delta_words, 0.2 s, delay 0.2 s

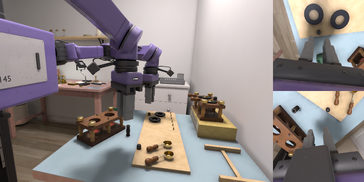R -29 151 411, -1 100 0, 56 0 -83, 24. L 66 178 675, 0 100 0, -45 0 -89, 24. Base. Camera 263, 0 20 98, 100 -2 0

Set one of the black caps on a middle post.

R right 42 down 25 near 14 cw 49 L down 1 tipaway 0 B500500500
